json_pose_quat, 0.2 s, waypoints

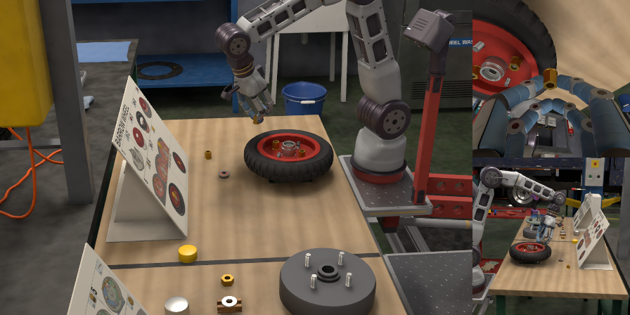R 700 87 148, -32 -22 -92, 55 -83 1, 12, tips 18 -15 146, 18 13 146, -18 7 146, -18 -4 146. Base. Camera 869 1739 866, -5 -89 -46, -100 6 -1
{"arm": {"position": [0.700, 0.087, 0.148], "rotation": [0.060, 0.938, 0.283, -0.190], "gripper": 0.012, "thumb": [0.018, -0.015, 0.146], "index": [0.018, 0.013, 0.146], "middle": [-0.018, 0.007, 0.146], "ring": [-0.018, -0.004, 0.146]}, "base": [0.000, 0.000, 0.000]}

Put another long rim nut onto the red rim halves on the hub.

{"arm": {"position": [0.643, 0.111, 0.148], "rotation": [0.093, 0.892, 0.397, -0.193], "gripper": 0.000, "thumb": [0.018, -0.004, 0.142], "index": [0.018, -0.004, 0.138], "middle": [-0.018, -0.010, 0.137], "ring": [-0.018, 0.014, 0.137]}}
